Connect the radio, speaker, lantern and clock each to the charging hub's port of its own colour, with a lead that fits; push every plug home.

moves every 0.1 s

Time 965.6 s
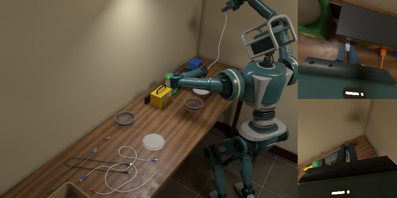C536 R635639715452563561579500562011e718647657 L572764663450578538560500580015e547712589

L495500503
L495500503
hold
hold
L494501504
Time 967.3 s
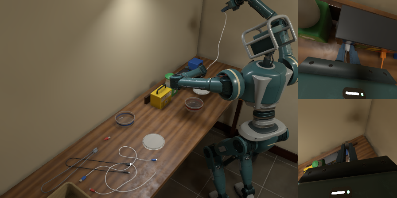C536 R635639716452564561579500562011e718647657 L570764664450578538560500580015e546712589

hold
hold
L502500499500500500514
L502500499500500500513
hold
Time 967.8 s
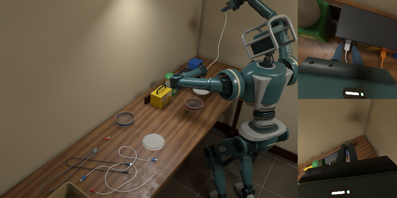C536 R635639715452563561579500562011e718647657 L571764664450578538560500580028e547712589

L500500500
L501494499
L502485498
L504472497
L506460496
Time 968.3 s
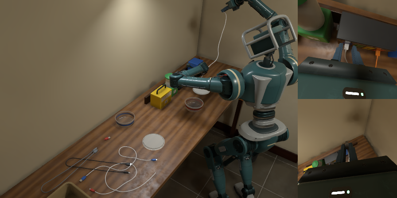C536 R635639716452563561579500562011e718647657 L572757663450578538560500580028e546710589

L507451496
L506448496499500500500e499474505
L506447496
L507446496e501468503
L505447497500501500500e501458500
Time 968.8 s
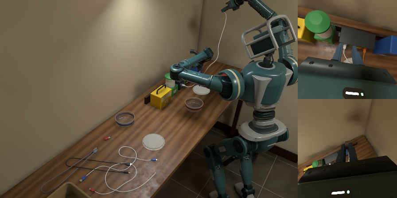C536 R635639715452563561579500562011e718648657 L575729661450578538561500580028e546696591

L503448497501503500500e501452494
R498506498499499499500 L500460502501507500500e500464490
R493515495498497498500 L498479512501513501500e498483490
R488526492496495497500 L499494520501517501500
R486531491495494496500 L502497523501519501500
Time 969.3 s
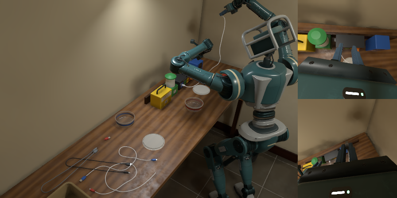C536 R631647713451567556575500566011e718650658 L576712666458576549576501565028e545681587

R486532489495493495500 L504497524501519501500
R486532489495493495500 L505497524502519500500e498510500
R486533490495493495500 L505498524502518500500e498510500
R486534490495494495500 L504499523501518500500
R487535490496494496500 L505498523501518500500
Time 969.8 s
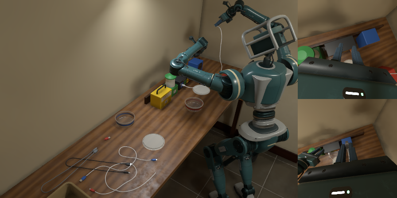C536 R624665707452576543567500574011e716655662 L578711679477576561594500534028e545685587

R489536491497495497500 L506497523502519500500
R492538494497496497500 L506498522502519500500
R493541495498496497500 L505498522501518500500
R494543496498497498500 L505497522501518500500
R497545498498498498500 L506497522501519500500
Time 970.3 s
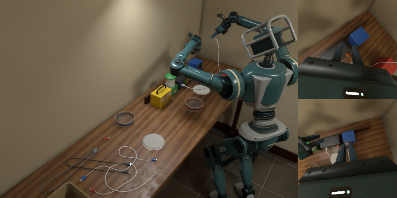C536 R620688704453580536561500579011e716664667 L582709691500574567600500500028e546687590

R498546499 L506498522502518500500
R499549499e508516507 L505498522502518500500
R500549500 L505498521501518500500
R500550500 L506498521501519500500
R500550501 L506498520502518500500
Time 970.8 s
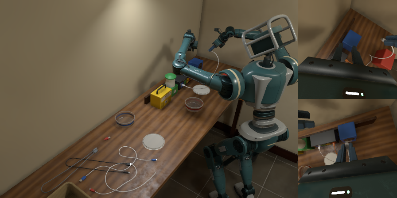C536 R620714704453581535561500580011e720674671 L585708703524573564594500466028e550690597

R500546501 L505498519501517500500
R500538500 L504498515501514500500
R501528500 L503499511501510500500
R501515500 L501500506501506500500
R500506500
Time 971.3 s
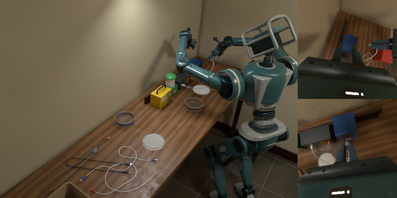C536 R620730704453581535560501580011e720682673 L587708709536572559585500448028e556691605

hold
L500500500500500500500
hold
hold
R500509500501501499500 L503506505
R500520499 L507513510
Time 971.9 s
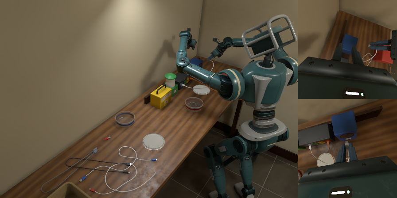C536 R620733704454581536561499579011e720683673 L588709710536572559585500447028e557691606

R500534499 L512522517
R500544500 L516528521500499500500
R500550501e495522502 L518532524
R498550502e493521501 L516535523
R492545505 L511540515
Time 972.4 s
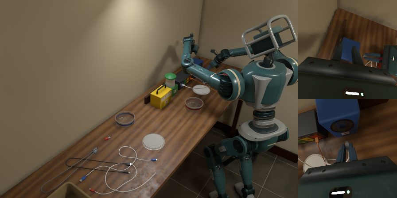C536 R619757704454581536561500579011e718693674 L596726722536572559585500448028e566697615

R487537509 L505543507
R488522510501500500500 L501536502
R491509508 L500527500
R493501506 L500519499
R494499504 L500516499
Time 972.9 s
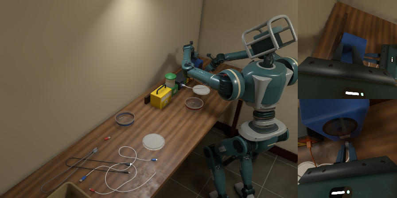C536 R613765708454581537561499579011e710700673 L597739723537571561586500448028e568706615

R497500503 L500517499498500501500
hold
hold
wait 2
R499502502
R499502503
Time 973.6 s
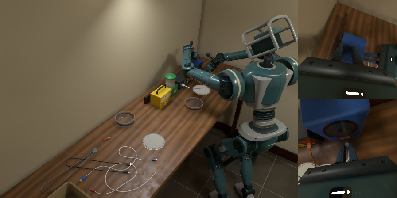C536 R613765708454581537561499579011e709700673 L597739723537570561586500448028e568706615

hold
hold
hold
R496502501499500500500 L500515500
R493503502498500500500 L500513500
hold
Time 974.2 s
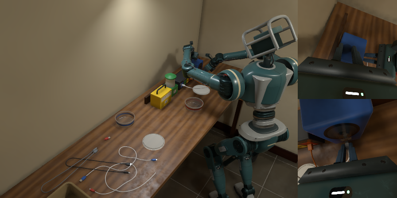C536 R611765709454581535561500579011e708701673 L597739723537571561586500448028e568706615

hold
hold
R498501503
R497500504
R496500504
R496501504
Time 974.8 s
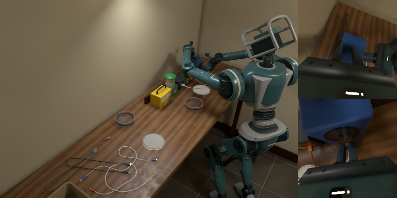C536 R610765710454581535561500579011e706701672 L597739723537571561586500448028e568706615

R495501504
R495501505
hold
R496501504
hold
hold
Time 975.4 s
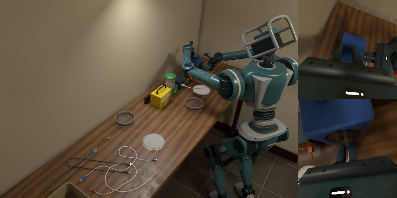C536 R610765710454582535561500579011e705701672 L597739723537571561586500448028e568706615

R493501506
R491501508
R492501507
hold
hold
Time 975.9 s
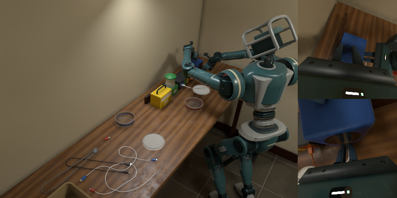C536 R609765711455583534561500579011e704702672 L597739723536571561586500448027e568706615

R497501504
R500501501
R501501500
hold
hold
R500501500500500500515
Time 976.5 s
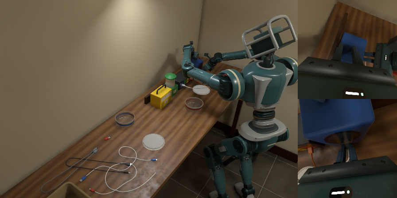C536 R609765711454581536561500579011e705702672 L597739723537571561586500448028e568706615

hold
hold
hold
R500500501 L500511500
R501492501 L500503500
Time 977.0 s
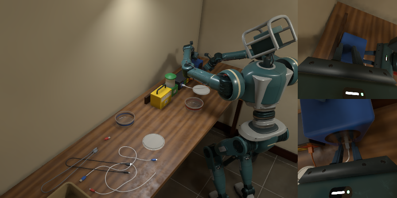C536 R609765710453581536561500579026e706701672 L597739723537571561586500448028e568706615

R502482500 L499491499
R504468497 L496477495
R505455494 L493464491
R506449494e510471501 L491463487
R506448495e510469499 L489465485
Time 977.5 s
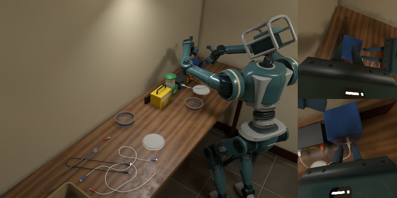C536 R612746709454581536561500579026e710691673 L594726719536572559586500448028e564699613

R506446495 L488466484
R506447494 L488467484
R506449495500499500500 L489467485
R506453495 L489471486
R504464496 L492478489
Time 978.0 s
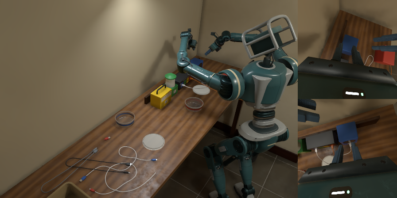C536 R615718706453581536561500580026e715678671 L588709711535572559586500448028e558691607

R503477498 L495486493500500499500
R501489499 L498494497
hold
R500501500
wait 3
R500500500
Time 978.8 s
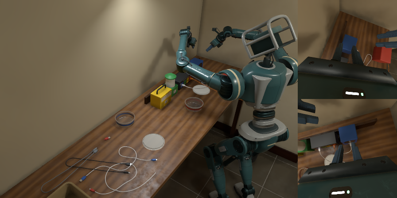C536 R616712705454581536561500580026e715675671 L586705709536572559586500448028e557690606

R500500499 L500501500
hold
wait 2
B500501500
B499502500
R500500500 B497505501
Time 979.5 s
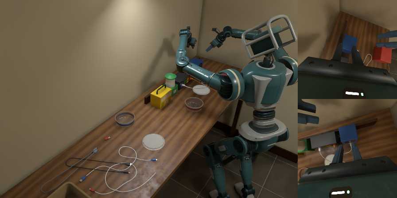C536 R616712705454581536561500580026e715675670 L586705709536572559586500448028e556690605

B495507501
B494510501
B493513501
B491515502
B489517502
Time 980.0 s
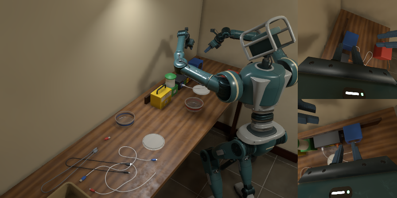C536 R611712699453581536560500580026e711675665 L581705703536572559586500449028e552690599

B488519502
B487522502
B486524503
B485526503
B484528503
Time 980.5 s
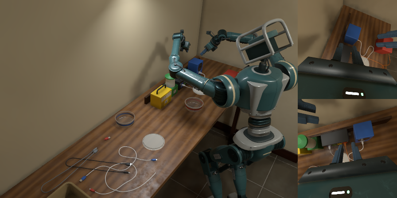C536 R602712689453581535560500580026e701675654 L572705692535572560586500449028e543690587

B482530503
B481531504
B480532504
B480534504
B479536504
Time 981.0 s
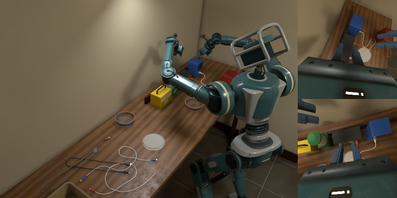C536 R587712670453581534558500581026e688675638 L558705673534572560587500451028e531690569

B478537504
B478537504
B478538504
B477539504
B476539505
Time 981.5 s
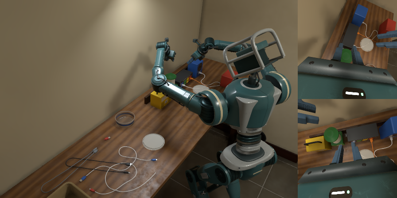C536 R571712650452581534557500582026e672675619 L541705652533572561588500452028e516690547

B476539505
B476540504
B476541504
B477540505
B477539505
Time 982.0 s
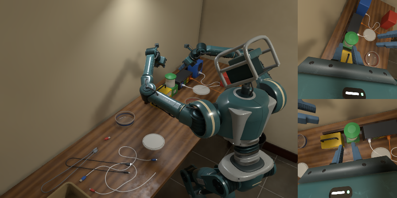C536 R554712627452581533556499583026e656675599 L524705629532572561589500454028e501690524

B477538504
B477537504
B478537504
B478537504
B479536504
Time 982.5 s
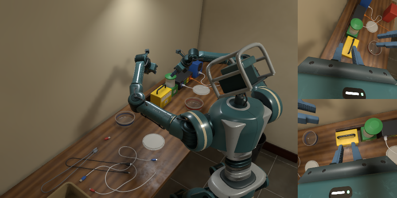C536 R539712606451581532554499584026e641675579 L509705607531572562589500455028e488690502

B480534504
B481532504
B481531504
B482529503
B484527503
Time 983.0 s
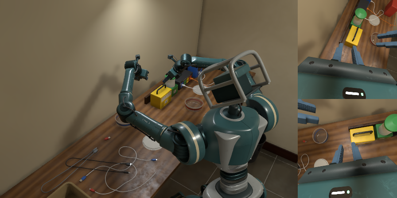C536 R526712588451581532553499585026e629675563 L496705589530572562590500456028e476690483

B485526503
B486524503
B487521502
B489519502
B490517502
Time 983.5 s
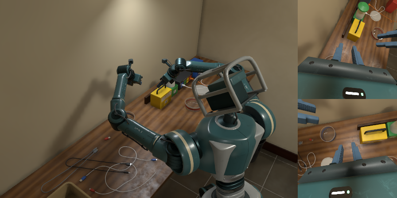C536 R517712575450581531552499585026e620675551 L487705575530572563590500457028e468690470

B491514502
B493512501
B495509501
B496507501
B497504501
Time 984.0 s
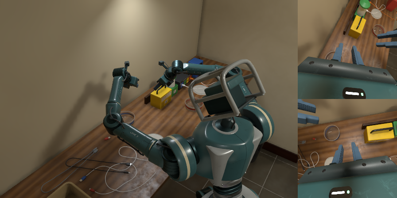C536 R513712568450581531552499586026e616675545 L483705569530572563591500458028e464690463

hold
hold
hold
hold
hold
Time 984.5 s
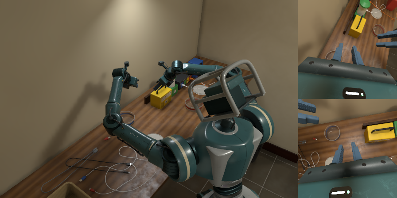C536 R513712568450581531552499586026e615675544 L483705568529572563591500458028e464690463

R500500498500501500518 L494502493
R500500495500502501500 L487505485
R499500492501503501500 L478508475499500500500
R499499490501504501500 L472510468
R499499488501505501500 L468512464499500501500
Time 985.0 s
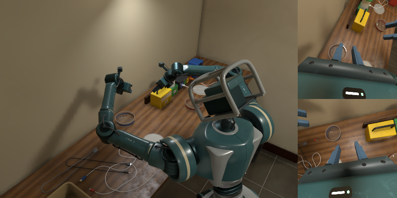C536 R512712564450580534556500583044e615674544 L472709557529573562591500458028e458693453

R499500488501505501500 L467512462498500501500
R499500488501505501500 L467512462
R499500489501505501500 L467512462498500500500
R499499488501505501500 L467513461
R499499488500505501500 L467512462499500501500
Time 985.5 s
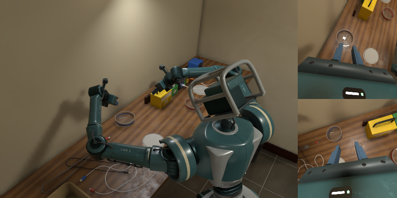C536 R512712558452578540563499577044e614671543 L456715538528575560591500458028e451697433

R500500488501505501500 L466513462498500501500
R500501488501505501500 L467512462
R499500488501505501500 L467512461498499501500
R499499488501505501500 L467513461
R499499488501505501500 L467512462499500501500
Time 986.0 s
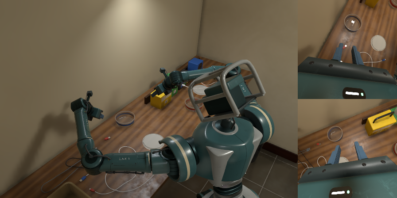C536 R512711551455576546571500570044e611669542 L436722515526577559591500459028e449700417

R500500488501505501500 L466513462498500501500
R499500488501505501500 L466514462
R499500488501505501500 L468516463499501500500
R500500489501504501500 L472525467499503500500
R500500492501503501500 L477535474500505500500
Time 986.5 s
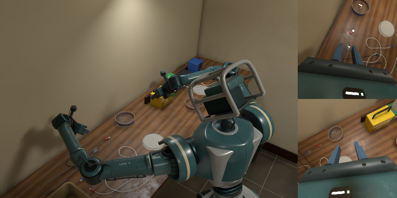C536 R512711545457574552577500564044e608667540 L419733496528578557590500456028e449701406

R500500495500502500500 L486544485501508500500
L494549494502509499500e500510509
R499500499500501500500 L499549500502509499500e499513516
R500500500 L500543502502509499500
R500500500 L502534501501507499500
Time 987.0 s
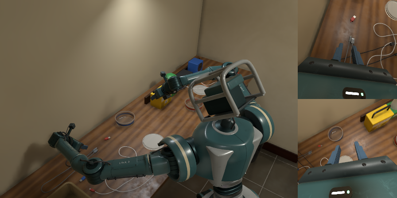C536 R512711544458574553578500562044e606666539 L416757494539575554581499442028e450708412

L501521501501504500500
L500510500
L500503500500501500500
L500500500
hold
hold
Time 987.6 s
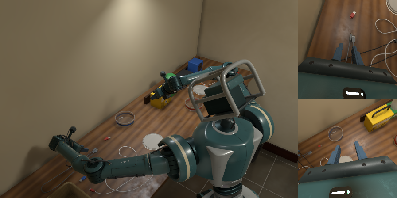C536 R512711544458574552578500562044e606666539 L417761494541574553580500439028e450710415

hold
hold
L500499500
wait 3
L500507500
L500515499
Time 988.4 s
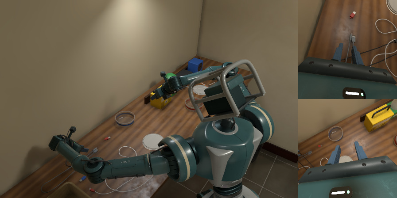C536 R512711544458574552578500562044e606666539 L417762494541574553580500439028e450711415

L500520499
L500520499
L500516499
L500512499
L500510500
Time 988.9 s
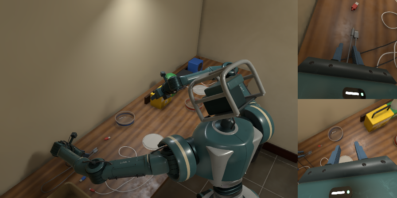C536 R512711544458574552578500562044e606666539 L416771494541574553580500439028e451714417

L500508501
L501507500
hold
hold
hold
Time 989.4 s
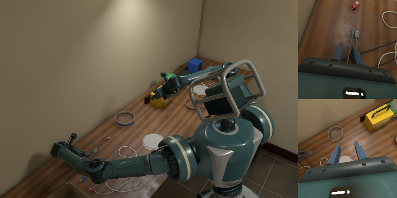C536 R512711544458574553578500562044e606666539 L416772494541574554580500439028e451715418

L503503500
L506500500
L511499499
L515499499
L515499498
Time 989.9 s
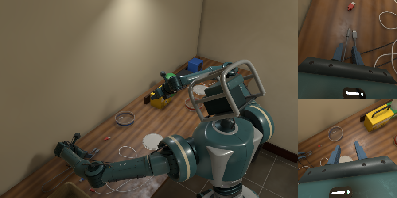C536 R512711544458574552578500562044e607666539 L422772493541574553580500439028e451714413

L514500498
L508500503
L502500509
L497500512
L494500511
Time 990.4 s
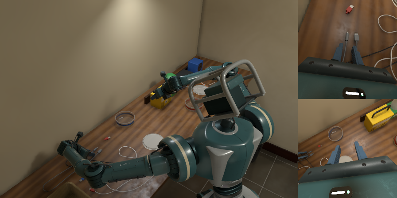C536 R512711544458574552578500562044e607666539 L423772496541574553580500439028e451714412

L495500507
hold
hold
hold
L501500502500498500500
